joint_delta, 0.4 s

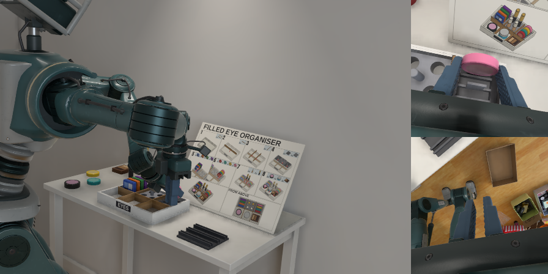R joints 104 82 -116 136 -97 80 58, 298 -302 159, 0 0 -100, -5 -100 0, 13. L joints 86 -10 -128 90 -136 85 136, 469 -27 65, 73 23 -65, 30 -95 0, 51. Torso joints 400. Base. Camera -296 -1292 604, 56 80 -23, 83 -56 7

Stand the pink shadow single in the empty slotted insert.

L493499493493489498506495
